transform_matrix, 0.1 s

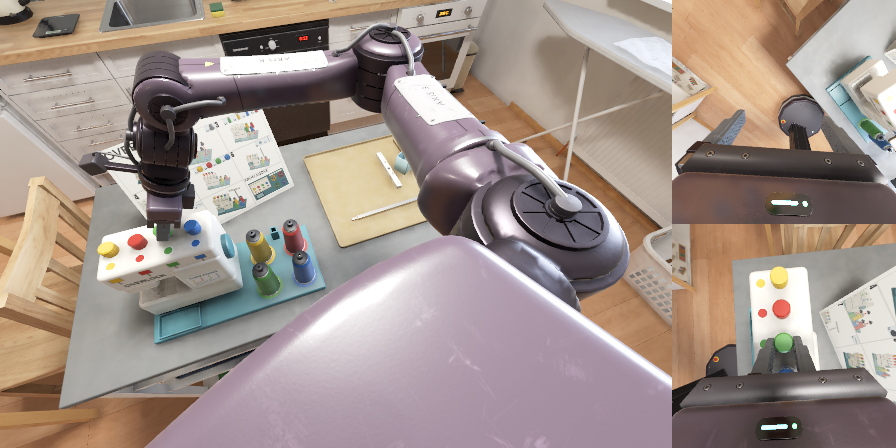R 536 1 267, 20 43 -88, 91 -42 0, 26. L 466 385 396, -4 0 -100, 29 -96 -1, 110. Base. Head -44 57. Camera 106 -47 713, 38 -38 -84, -70 -72 0
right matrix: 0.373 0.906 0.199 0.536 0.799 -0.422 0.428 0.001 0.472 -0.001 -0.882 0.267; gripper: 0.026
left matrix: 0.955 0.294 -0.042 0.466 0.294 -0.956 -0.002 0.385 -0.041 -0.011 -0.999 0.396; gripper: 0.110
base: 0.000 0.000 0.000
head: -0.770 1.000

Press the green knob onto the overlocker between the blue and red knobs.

right matrix: 0.372 0.906 0.199 0.537 0.799 -0.422 0.427 0.001 0.472 0.000 -0.882 0.262; gripper: 0.000
left matrix: 0.955 0.294 -0.043 0.466 0.294 -0.956 -0.001 0.385 -0.041 -0.011 -0.999 0.396
head: -0.769 1.000
